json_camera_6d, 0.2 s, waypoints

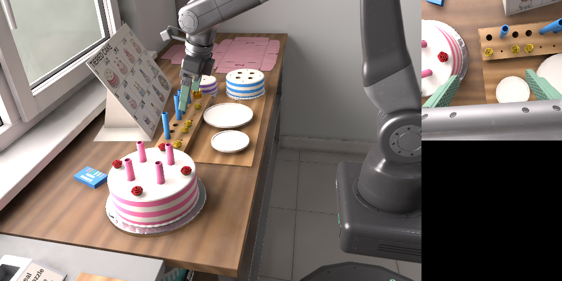R -56 -119 977, -20 80 57, 23 -53 82, 110. Base. Camera 612, -6 -84 -53
{"arm": {"position": [-0.056, -0.119, 0.977], "rotation": [-0.954, -0.291, 0.078, 0.228, -0.528, 0.818], "gripper": 0.110}, "base": [0.000, 0.000, 0.000]}

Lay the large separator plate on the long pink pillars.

{"arm": {"position": [-0.042, -0.144, 1.023], "rotation": [-0.960, -0.265, 0.094, 0.227, -0.534, 0.815], "gripper": 0.110}, "base": [0.000, 0.000, 0.000]}
